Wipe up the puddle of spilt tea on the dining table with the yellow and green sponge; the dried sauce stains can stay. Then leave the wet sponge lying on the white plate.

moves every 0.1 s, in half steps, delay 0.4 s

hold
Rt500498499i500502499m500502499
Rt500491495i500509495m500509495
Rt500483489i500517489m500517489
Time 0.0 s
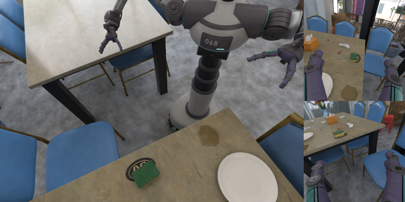C560 R440631401500527404400504501083t500450596i508549597m492549597e478585462 L565587322417519447446497584083t500550596i508451597m492451597e653592358

Rt500481485i500521485m500521485
Rt500485487i500516487m500516487
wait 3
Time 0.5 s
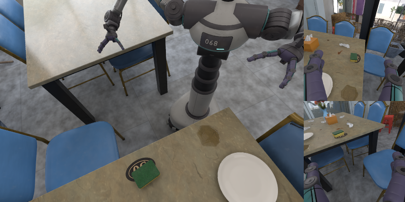C560 R440631401500527404400504501083t500435587i508564588m492564588e478585462 L565587322417519447446497584083t500550596i508451597m492451597e653592358

R502498497
R508492477500504500500t500503504i500499501m500499501 L500496500
R516486455503506499500t500504504i500498502m500498502 L503494499
R524478429503510499500t500504504 L506488499
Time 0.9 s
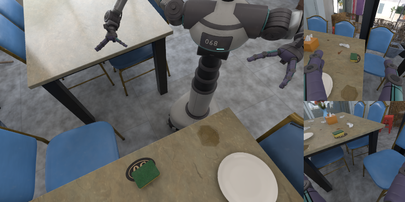C560 R440631401500527404400504501083t500427579i508570582m492570582e478585462 L565587322417519447446497584083t500550596i508451597m492451597e653592358

R531472407503512499500t500503503 L507484497
R535470401504514501500t500503502 L508480496
R534470403504514501500 L511474495e499504497
R534470403506514499500i500506494m500506494 L512470496e499504497
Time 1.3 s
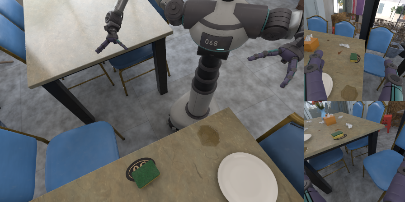C560 R443628391495528404400504506083t500431582i508568585m492568585e479584462 L566585322417519447445497584083t500550596i508451597m492451597e653592359

R535472401506514499500i500505495m500505495 L512470496e498500499
R535476401506514499500t500504503i500501499m500501499 L512466496e498496499
R533478401504514501500t500501501i500499500m500499500 L513464495e497494498
R534480400504516501500t500501501i500497502m500497502 L516462494e497494498
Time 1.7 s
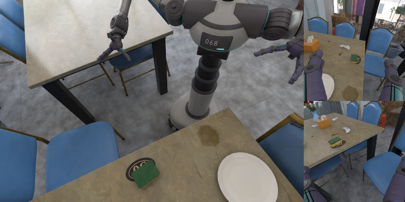C560 R451622369486532406401504516083t500434585i508568585m492568585e473590459 L568580321417519447446497584083t500550596i508451597m492451597e653592359

R535484398504516501500i500496503m500496503 L516462494e495492497
R535488398504516501500i500500501m500500501 L516460494e498494496
R535490398504514501500t500504503i500498502m500498502 L516460494
R535494398504514501500t500500501i500499501m500499501 L516462494
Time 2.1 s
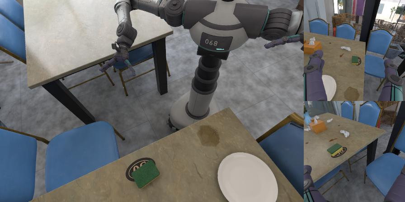C560 R459617347476535409404504527083t500435586i508568584m492568584e459602440 L571572320417519447446497584083t500550596i508451597m492451597e653591358

R538498398506514499500t500500501i500501499m500501499 L516464494
R539500396504514498500t500504503i500499501m500499501 L513466495
R539504396503514499500t500509505i500496503m500496503 L512466496
R538506398504512501500t500509505i500495504m500495504 L512470496
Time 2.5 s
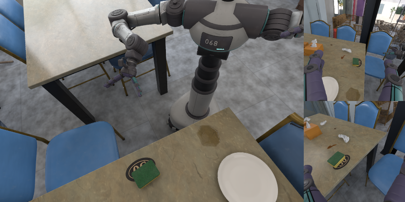C560 R466614324466538414407502538083t500437588i508566586m492566586e456609410 L575563318417519447446497584083t500550596i508451597m492451597e651588357

R538506398504512501500t500495496i500499500m500499500 L511474495
R538508398504514501500 L509476497
R535508401503514499500 L508482498
R529506418503510499500 L506488499
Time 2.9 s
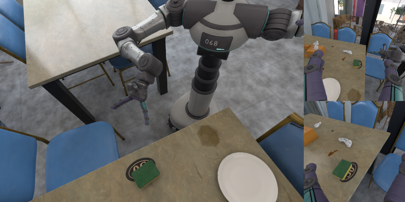C560 R475615301457541419412502547083t500443592i508564588m492564588e467609384 L578556317417519447446497584083t500550596i508451597m492451597e650585357

R520504441503508499500 L503492499
R510502471
L500498500
hold
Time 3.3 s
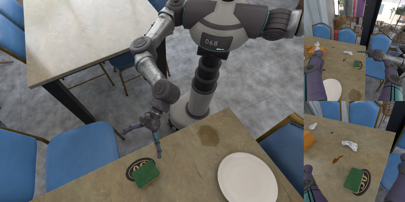C560 R482617280450543425417500555083t500436587i508564587m492564587e488606365 L579552316417519447446497584083t500550596i508451597m492451597e649584357

hold
hold
hold
R499502502 L499502502
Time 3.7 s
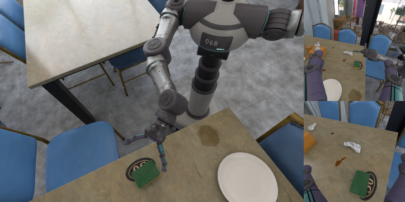C560 R484617277449544426418500557083t500435586i508564587m492564587e496605363 L579552316417519447446497584083t500550596i508451597m492451597e649583357

R500510500e503514499 L499510502e500512500
R500522500e503526499 L500522500e498524499
R500532500e500534500 L500532500e498534499
R499540502e500542500 L500540500e500542500
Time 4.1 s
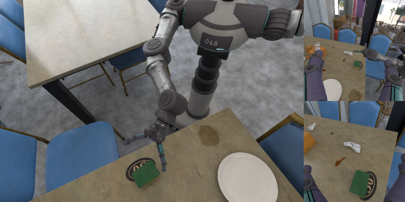C560 R484617277449544426418500557083t500435586i508564587m492564587e495605363 L579552316417519447446497584083t500550596i508451597m492451597e649583357

R499550502e500548500 L502550501e503548502
R500552500e500548500 L502552501e504550501
R500544500e500542500 L499546502e503544499
R500538500e500536500 L499538502e500536500
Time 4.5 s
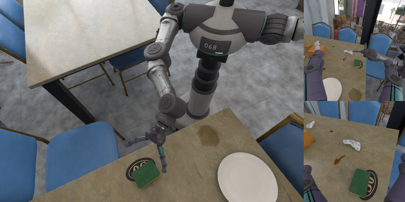C560 R484625277449544426418500557083t500435586i508564587m492564587e496612363 L579559316417519447446497584083t500550596i508451597m492451597e649591357

R500534500e500534500 L500532500e499534502
R500540500e500540500 L500538500e500540500
R500540500e500542500 L500540500e500540500
R500538500e500540500 L500540500e500540500
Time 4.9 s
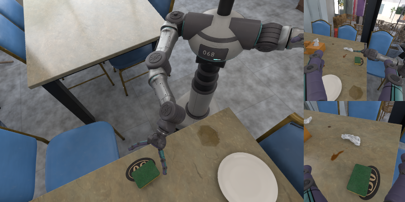C560 R484635276449544426418500557083t500435586i508564587m492564587e495622363 L579570316417519447446497584083t500550596i508451597m492451597e650601357

R501538503e500540500 L499538502e498540499
R502538501e500540500 L499538502e498540499
R500540500e501540498 L500540500e500540500
R500538500e500538500 L500538500e500538500
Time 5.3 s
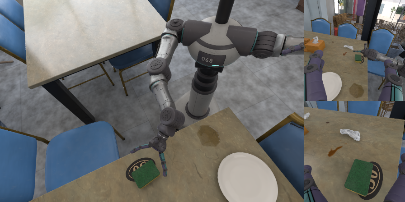C560 R484644276449544426418500557083t500435586i508564587m492564587e496631363 L579579316417519447446497584083t500550596i508451597m492451597e650610357

R499538502e500538500 L500538500e500540500
R499540502e500540500 L500540500e500540500
R500538500e501540498 L500538500e500540500
R500530500e503536499 L502530501e497534501
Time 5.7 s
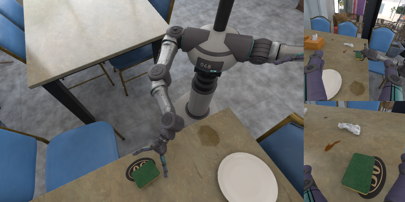C560 R484653276449544426418500557083t500435586i508564587m492564587e496640363 L579587316417519447446497584083t500550596i508451597m492451597e650618357

R500520500e503526499 L501520503e496526499
Re503512499 L499508502
L500502500
hold
